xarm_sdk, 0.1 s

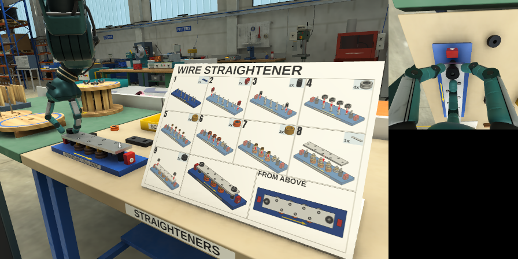R 69 452 74, 1 -1 -100, 100 -7 1, 37, tips 0 -27 152, 23 13 152, -23 13 152. Base. Camera 79 -476 295, 40 87 -28, 90 -43 -5
arm.set_servo_cartesian([69.4, 452.0, 74.1, 179.4, 0.3, 85.7])
arm.set_gripper_position(214)
arm.move_thumb(0.0, -27.2, 152.2)
arm.move_index(23.2, 13.4, 152.2)
arm.move_middle(-23.2, 13.4, 152.5)
base.move(0.0, 0.0, 0.0)

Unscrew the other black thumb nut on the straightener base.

arm.set_servo_cartesian([69.1, 451.0, 73.2, 179.3, -0.1, 55.7])
arm.set_gripper_position(217)
arm.move_thumb(0.0, -27.6, 152.9)
arm.move_index(22.4, 13.3, 152.4)
arm.move_middle(-23.2, 13.2, 152.5)
base.move(0.2, 0.0, 0.0)
